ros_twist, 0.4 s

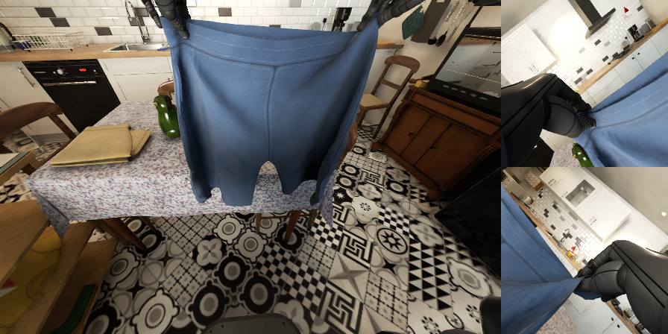R 489 -237 371, 59 27 -76, 64 42 64, 0, tips 12 38 105, 19 45 106, 2 43 107, -11 38 102, -23 40 91. L 489 70 371, 55 -15 -82, -82 8 -56, 0, tips 13 -33 104, 18 -41 105, 3 -43 106, -11 -38 102, -23 -40 92. Base. Head -5 43. Camera 135 -8 391, 73 -6 -68, -8 -100 0

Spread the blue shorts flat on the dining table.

right_twist: {linear: {x: 0.000, y: 0.000, z: 0.000}, angular: {x: 0.00, y: 0.00, z: 0.00}}
right_gripper: {position: 0.000}
right_thumb: {thumb_x: 0.000, thumb_y: 0.000, thumb_z: 0.000}
right_index: {index_x: 0.000, index_y: 0.000, index_z: 0.000}
right_middle: {middle_x: 0.000, middle_y: 0.000, middle_z: 0.000}
right_ring: {ring_x: 0.000, ring_y: 0.000, ring_z: 0.000}
right_little: {little_x: 0.000, little_y: 0.000, little_z: 0.000}
left_twist: {linear: {x: 0.000, y: 0.000, z: 0.000}, angular: {x: 0.00, y: 0.00, z: 0.00}}
left_gripper: {position: 0.000}
left_thumb: {thumb_x: 0.000, thumb_y: 0.000, thumb_z: 0.000}
left_index: {index_x: 0.000, index_y: 0.000, index_z: 0.000}
left_middle: {middle_x: 0.000, middle_y: 0.000, middle_z: 0.000}
left_ring: {ring_x: 0.000, ring_y: 0.000, ring_z: 0.000}
left_little: {little_x: 0.000, little_y: 0.000, little_z: 0.000}
cmd_vel: {linear: {x: 0.000, y: 0.000}, angular: {z: 0.000}}
head: {pan: 0.00, tilt: 0.00}
